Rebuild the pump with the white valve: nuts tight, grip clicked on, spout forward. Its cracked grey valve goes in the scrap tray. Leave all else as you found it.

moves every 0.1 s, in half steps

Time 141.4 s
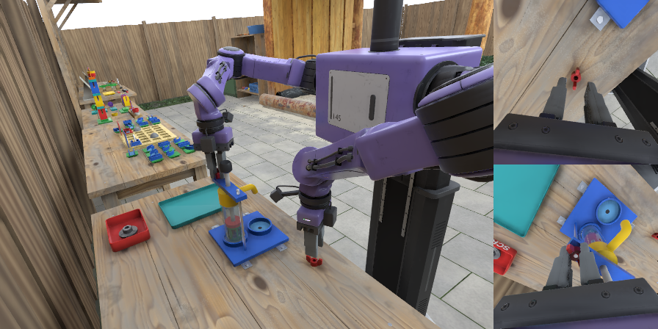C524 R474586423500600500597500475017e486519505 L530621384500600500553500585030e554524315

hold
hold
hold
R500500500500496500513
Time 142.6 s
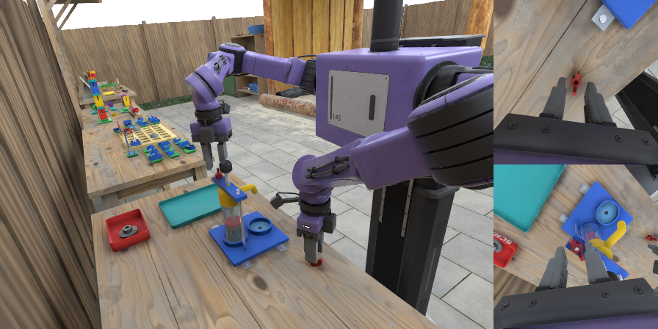C524 R473578424500600500598500480030e487516506 L530627384500600500553500585030e553527315

R480434565e526488560 L502542501
R470442592e533496578 L500530500
R464448611e541506590
R461448618 L500508500
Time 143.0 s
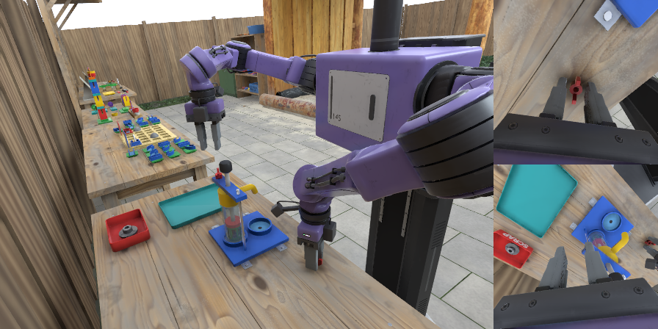C524 R469569438500600499598500480030e492515517 L530631384500600500553500585030e551530316

R463450619
R463450619
R462450616
R464454611
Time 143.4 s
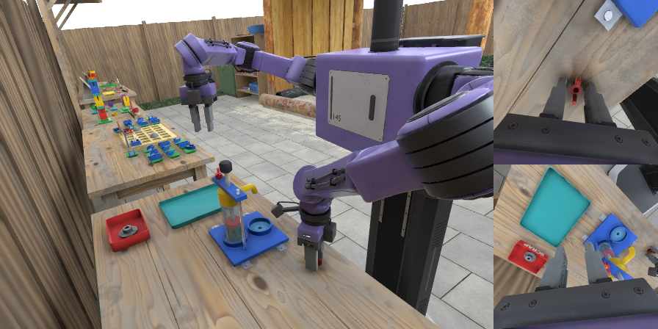C524 R463561456500600499598500480030e500517530 L530632384500600500553500585030e551531316

R469462594
R478472569
R487484540
R494492519502500501500
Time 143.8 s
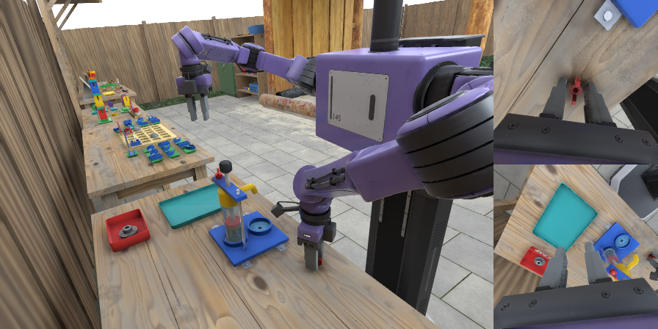C524 R459556467500600500598500480030e505518536 L530632384500600500553500585030e551531316

hold
hold
hold
L500500500500500500470
hold
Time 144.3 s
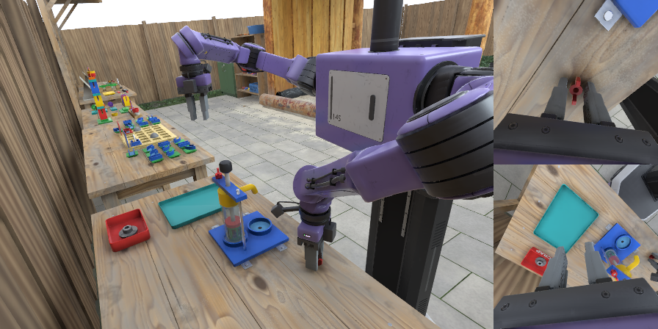C524 R459556468500600500598500480030e505518536 L530632384500600500553500585018e551531316

L500500500
hold
L500492500
L497472501
L492446503500502500500
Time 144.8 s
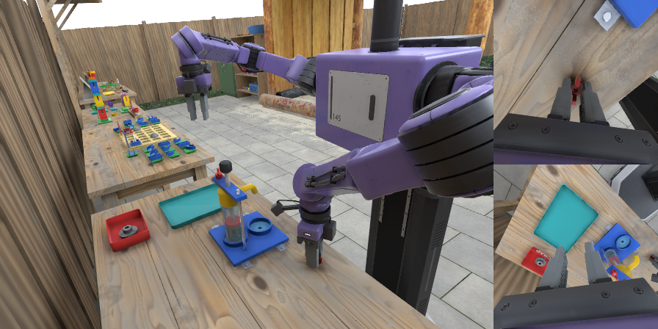C524 R459556468500600500598500480030e505518536 L530630384500600500553500585018e551530316

L477420507500508500500
L463400514500516500500
L449388517500524500500
L443382521500526500500
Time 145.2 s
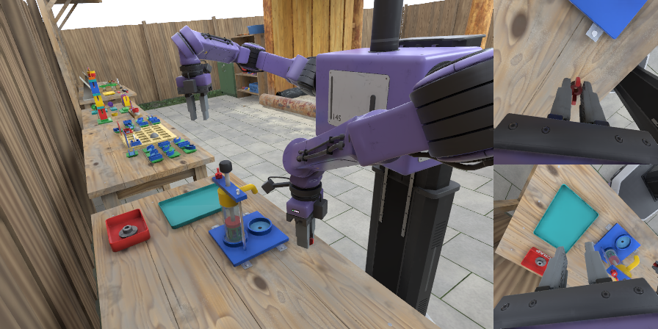C524 R459556468500600500598500480030e505518536 L524614386499600500560500580018e553522317

L438380521500528500500
L438380521500528500500
L438380521500528500500
L435382524500528500500
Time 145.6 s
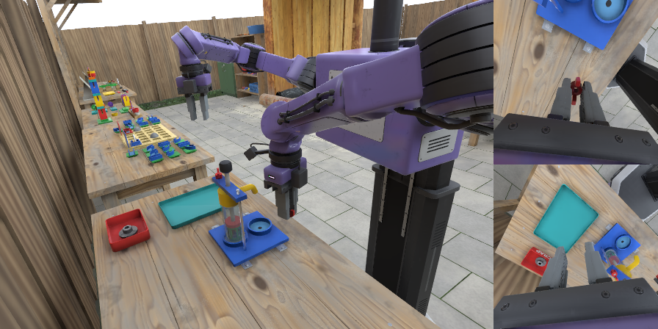C524 R459556468500600500598500480030e505518536 L514595389499600500572500570018e553512320

L428388525500528500500
L417402529501530498500
L402428533500530500500
L396454537500528500500
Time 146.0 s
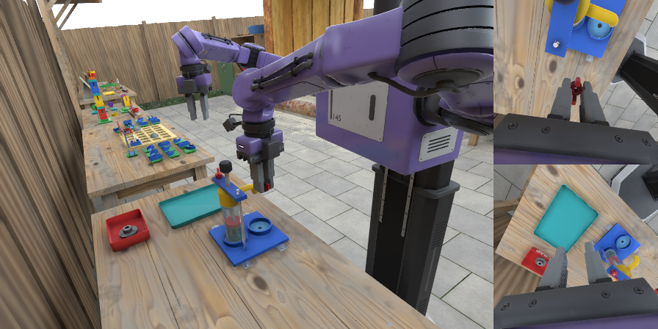C524 R459556468500600500598500480030e505518536 L501580393500600500582500557018e550505327

L404476534500524500500
L425490526500518500500
L455498513
hold
